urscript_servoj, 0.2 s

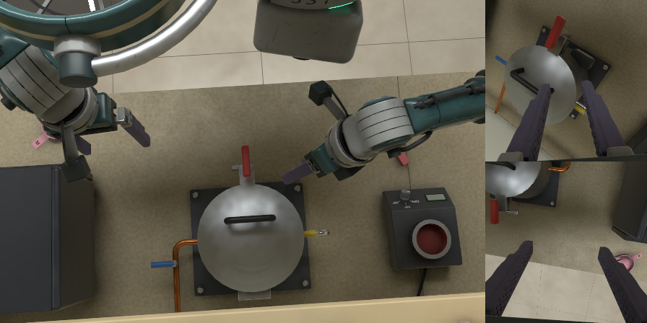R joints 42 84 -31 124 93 -93 -144, 274 -296 341, 11 11 -99, 5 -99 -11, 80. L joints 64 24 -75 107 68 -78 110, 319 -17 261, 8 -36 -93, -52 78 -35, 38. Torso joints 796. Camera 437 -118 1083, -17 1 -99, 6 100 0
servoj([0.7243, 1.4607, -0.5423, 2.1676, 1.6306, -1.6153, -2.5170]) # right
rq_move(0) # right
servoj([1.1209, 0.4259, -1.3058, 1.8645, 1.1948, -1.3635, 1.9154]) # left
rq_move(134) # left
set_torso([0.796])

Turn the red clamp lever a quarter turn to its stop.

servoj([0.7230, 1.4622, -0.5426, 2.1681, 1.6306, -1.6130, -2.5174]) # right
servoj([1.0292, 0.3993, -1.3914, 1.8994, 1.0531, -1.2043, 1.7103]) # left
